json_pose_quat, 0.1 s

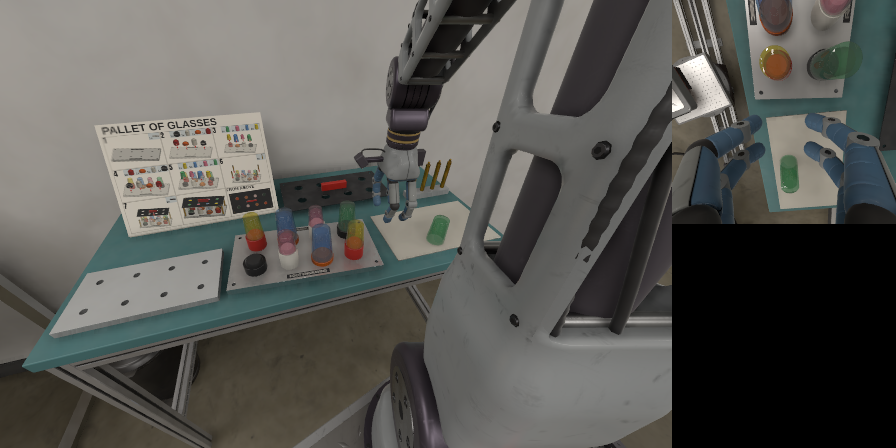R 631 -194 139, 1 1 -100, 95 -32 0, 47, tips 18 -31 146, 18 31 146, -18 31 146, -18 -31 146. Base. Camera 300 146 467, 66 -39 -64, -51 -86 0
{"arm": {"position": [0.631, -0.194, 0.139], "rotation": [0.001, -0.813, -0.583, -0.005], "gripper": 0.047, "thumb": [0.018, -0.031, 0.146], "index": [0.018, 0.031, 0.146], "middle": [-0.018, 0.031, 0.146], "ring": [-0.018, -0.031, 0.146]}, "base": [0.000, 0.000, 0.000]}

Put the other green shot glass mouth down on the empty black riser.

{"arm": {"position": [0.618, -0.244, 0.131], "rotation": [-0.002, -0.813, -0.583, -0.001], "thumb": [0.018, -0.032, 0.146], "index": [0.018, 0.032, 0.146], "middle": [-0.018, 0.032, 0.146], "ring": [-0.018, -0.032, 0.146]}}
